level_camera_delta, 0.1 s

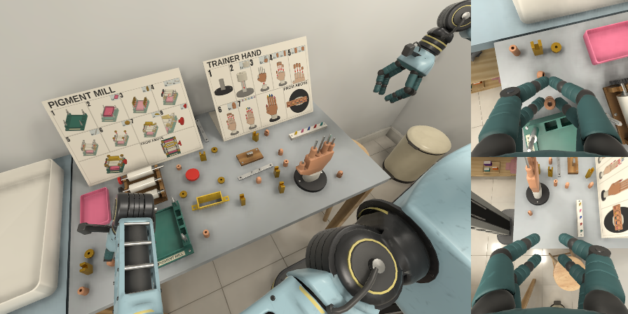R 442 439 578, -46 87 -20, -40 0 92, 26, tips 18 -21 131, 19 21 131, -19 21 131, -19 -21 131. L -331 607 185, -51 86 -7, -14 0 99, 0, tips 19 5 131, 19 -8 130, -19 -14 131, -19 16 131. Base. Camera 676, -3 79 62, 100 3 0

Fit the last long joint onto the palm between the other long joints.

R500500500t500500500i500500500m500500500r500500500 L502497501500501500500t500498499i500504499m500504498r500496499 B500500500
